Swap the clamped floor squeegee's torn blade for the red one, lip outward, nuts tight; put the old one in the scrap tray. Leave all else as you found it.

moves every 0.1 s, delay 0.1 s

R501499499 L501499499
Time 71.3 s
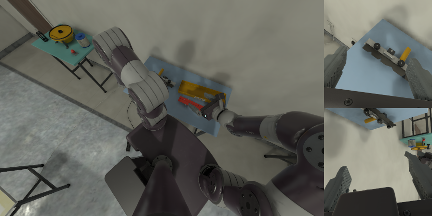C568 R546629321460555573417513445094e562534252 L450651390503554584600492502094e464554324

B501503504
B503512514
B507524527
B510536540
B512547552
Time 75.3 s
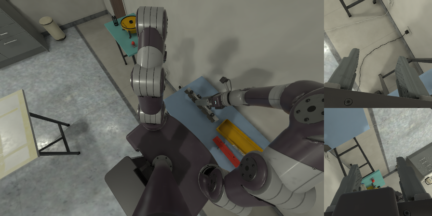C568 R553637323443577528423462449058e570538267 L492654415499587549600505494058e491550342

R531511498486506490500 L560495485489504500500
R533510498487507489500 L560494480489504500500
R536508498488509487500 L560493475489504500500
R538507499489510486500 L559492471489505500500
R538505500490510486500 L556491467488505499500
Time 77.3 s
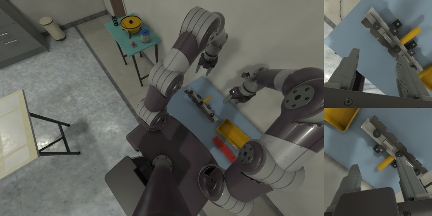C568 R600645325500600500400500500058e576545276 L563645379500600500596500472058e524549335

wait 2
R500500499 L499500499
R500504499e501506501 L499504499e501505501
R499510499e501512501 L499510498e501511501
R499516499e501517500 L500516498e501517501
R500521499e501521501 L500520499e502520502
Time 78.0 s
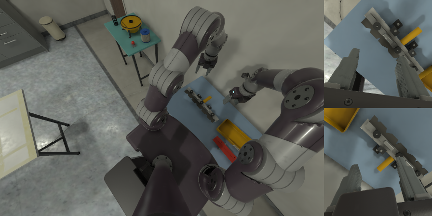C568 R600645326500600500400500500058e576546276 L563645379500600500596500472058e524549336

R500523499e502522502 L500523499e502522502
R500521499e501520502 L500521499e501521502
R499518498e501519501 L500517499e501519501
R499517498e501519500 L499516499e500519501
R499517499e501519500 L499517498e500520500
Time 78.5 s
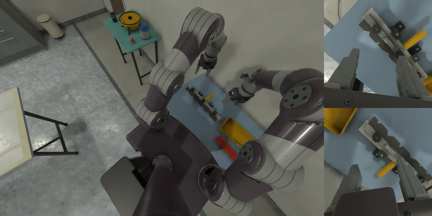C568 R600647325500600500400500500058e576546276 L563646379500600500596500472058e525549336

R500517499e501519500 L500517499e501520500
R500518499e501520501 L500518499e501519501
R500518499e501520500 L499519499e501520501
R500517499e500520500 L499517499e500520500
R499518499e501520500 L500518499e500520500
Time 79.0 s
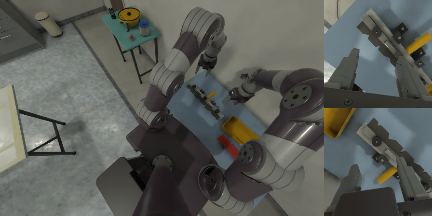C568 R600647326500600500400500500058e576546276 L563647379500600500596500472058e525549336

R499520498e501520501 L500519498e501521501
R500518498e501519501 L500517498e501519501
R500517499e501519500 L500516499e501518501
R499517499e500519500 L499517499e500519501
R499517499e500519500 L499518499e500520501
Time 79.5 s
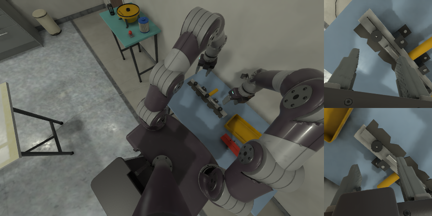C568 R600647325500600500400500500058e576546276 L563646379500600500596500472058e525549336

R500517499e501519500 L499517499e501520501
R500518499e501520501 L500518499e501520501
R500516499e501519500 L500516499e500519500
R500511499e500517498 L500511499e499517499
R499506499e500511498 L499506499e499511499
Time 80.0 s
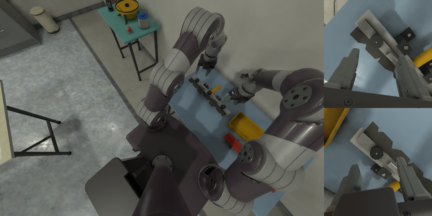C568 R600646325500600500400500500058e576546276 L563646379500600500596500472058e525549336

hold
hold
hold
hold
hold
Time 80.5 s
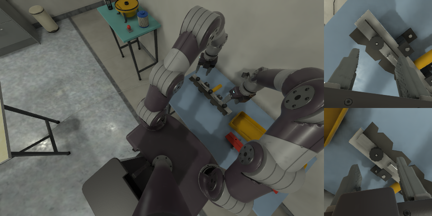C568 R600644326500600500400500500058e576545276 L563645379500600500596500472058e524548336

R501509499500502500484 L499509499500502500484
R502520500500504500500 L499520500500503500500
R503525501500505500500 L499527501500503500500
R502525501500505500500 L499528501500503500500
R501520500 L499522500
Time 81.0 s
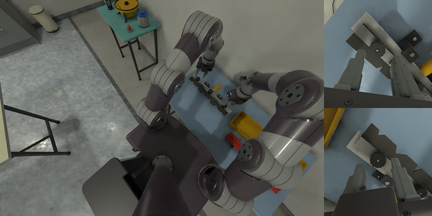C568 R601653326500600499400500506042e578549279 L563654379500600500595500468042e526552338

R500516499 L498517499
R500514499501500500500 L499515499
R500512499 L500513499
R500507499 L500507499
hold
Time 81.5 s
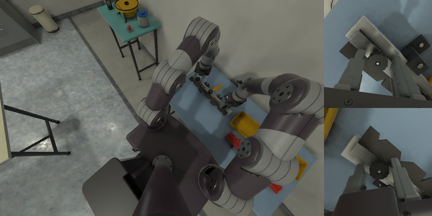C568 R602662326500600500400500507042e580554283 L562663380500600500594500467042e529557341

hold
hold
hold
L500499499500501500500
R500499500
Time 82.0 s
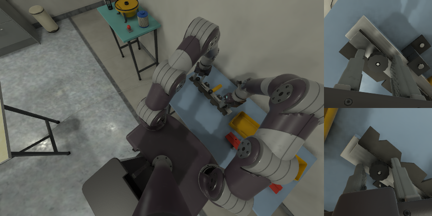C568 R602662326500600500400500507042e580555283 L562663380500600500594500467042e529558341

hold
hold
hold
R499499499500500500476 L499499499500500500476
R499499500500496500500 L499499499500496500500
R499499500500477500500 L499499499500477500500
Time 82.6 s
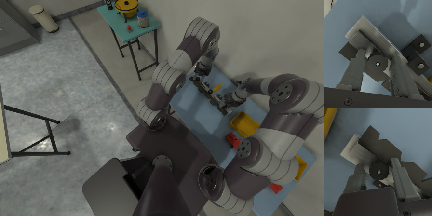C568 R602662327500600500400500507042e580555283 L562663380500600500594500466029e529558341

R499499499500456500500 L499499499500456500500
R499499498501447500500 L499499499500446500500
R499499499501445501500 L499499499500445500500
R500499499500444501500 L499499499500445500500
R500499499500444500500 L499499499500444500500
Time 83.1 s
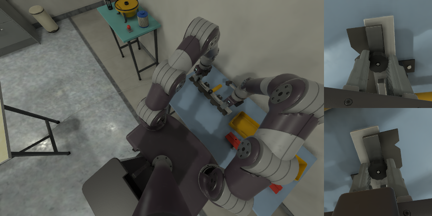C568 R601662327500600500422500437028e580555283 L562663380500600500592500540029e529558341

R500499499500445500500 L499499499500444500500
R500499499500444500500 L499499499500444500500
R500499499500444501500 L499499499500444500500
R500499499500445501500 L499499499500445500500
R500499499500446500500 L499499499500446500500
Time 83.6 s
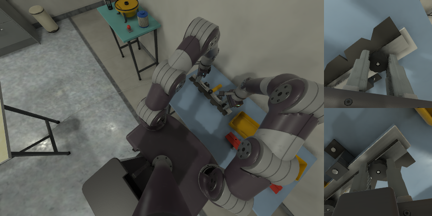C568 R601662327500600500517500401028e580555283 L562663380500600500510500599029e529558341

R500499499501445500500 L499499499500445500500
R500499499501445501500 L499499499500445500500
R500499499500445501500 L499499499500445500500
R500499499500444501500 L499499499500444500500
R500499499501444501500 L499499499500444500500
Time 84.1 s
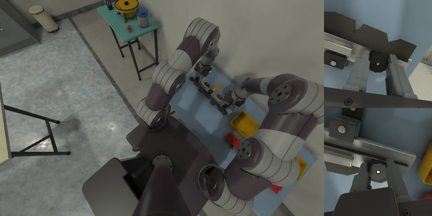C568 R601662327500600500589500454028e580555283 L562663380500600500427500568029e529558341

R500499499501444501500 L499499499500444499500
R500499499500445501500 L499499499500445499500
R500499499500445500500 L499499499500445500500
R500499499500445500500 L499499499500445500500
R500499499500444500500 L499499499500444499500
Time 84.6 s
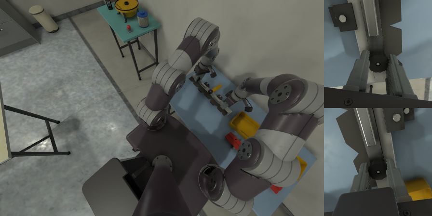C568 R601662327500600500578500563028e579555283 L562663380499600500408500461029e529558341

R500499499500444501500 L499499499500444499500
R500499499500445501500 L499499499500445500500
R500499499500445500500 L499499499500445500500
R500499499501445500500 L499499499500445500500
R500499499501448500510 L499499499500448500510
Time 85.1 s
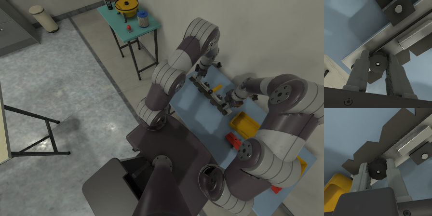C568 R601662327500600500485500599028e579555283 L562663380500600500488500401029e529558341

R500499499500468500509 L499499499500468500508
R499499499500489500500
hold
R500499499501504500500 L500499499500504500500
R500499499501522500500 L500499499500522500500
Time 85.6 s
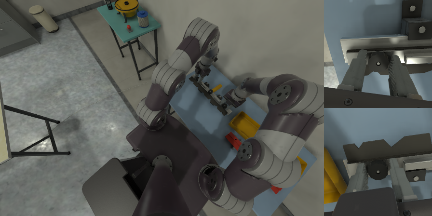C568 R601662327500600500439501579037e579555283 L562663380500600500537500407037e529558341

R500499499500541500500 L500498499501541500500
R500499499500551500500 L500498499501550500500
R499499499500552500500 L499499499500551500500
R499499499500552500500 L499500499500552500500
R500500499500551500500 L500499499500552500500
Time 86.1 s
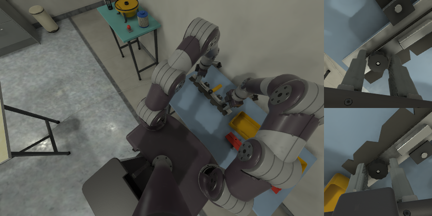C568 R601661327500600500506500600037e579555282 L562663380500600500468500405037e528558341

R500500499500552500500 L500499499500552500500
R500499499499552500500 L500499499500552500500
R499499498499552500500 L499499498500552500500
R499499498500552500500 L499499498500552500500
R499499499500552499500 L500499499500552500500
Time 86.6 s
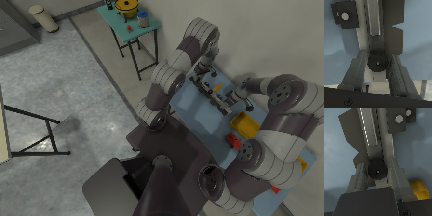C568 R601662327500600500586500551037e579555283 L562663380500600500403500474037e528558341

R500499499500552499500 L500499499500552500500
R500499499500552500500 L499499499501552500500
R500499499500552500500 L499499499501552500500
R500499499500552500500 L500499499500552500500
R500499499500552500500 L500499499500552500500
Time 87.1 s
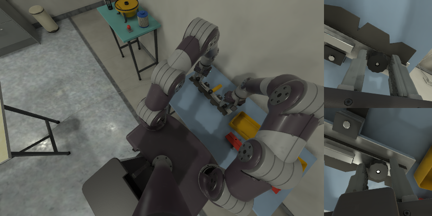C568 R601662327500600500590500456037e579555282 L562663380500600500425500566037e528558341

R500499499500552500500 L500499499501552500500
R499499499500552500500 L500499499501552500500
R499499499500552500500 L500499499500552501500
R500499499500552499500 L499499499500552501500
R500500499500551499500 L500499499501551500500
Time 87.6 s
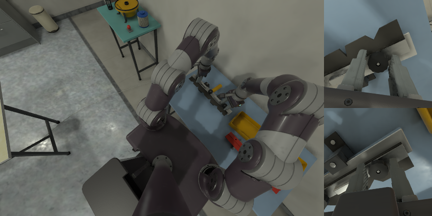C568 R601661327500600500513500401037e580555282 L562663380500600500514500599037e529558341

R499500499500552500500 L500499499501552499500
R499499499500552500500 L499499499500552500500
R500499499500548500500 L499499499500548500500
R500499499500530500500 L500499499500530500500
R500499499500511500500 L500498499500511500500
